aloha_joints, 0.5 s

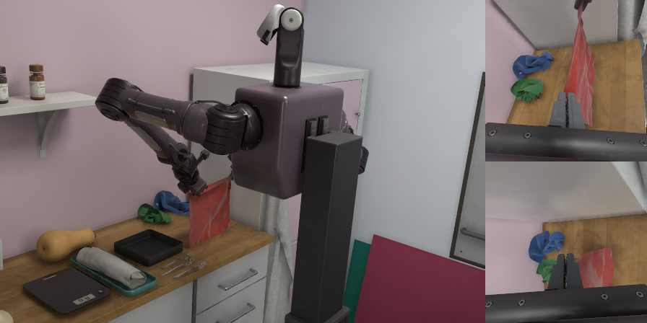R joints -8 50 -4 127 -49 -67 -8, 480 -317 1101, 63 -23 -74, -77 -8 -63, 2. L joints 100 19 -132 111 -3 -24 -108, 469 -98 1098, 41 -64 -64, -89 -14 -44, 2. Torso joints 930. Base. Camera -739 1156 1708, 60 -75 -27, -77 -64 6
[1.745, 0.338, -2.312, 1.929, -0.044, -0.425, -1.891, 0.02, -0.145, 0.881, -0.066, 2.210, -0.849, -1.172, -0.132, 0.02, 0.930, 0.000, 0.000, 0.000]

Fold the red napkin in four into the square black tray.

[1.652, 0.374, -2.234, 1.806, -0.099, -0.288, -1.981, 0.03, -0.046, 0.867, -0.155, 2.113, -0.795, -1.162, -0.191, 0.03, 0.933, 0.000, 0.000, 0.000]
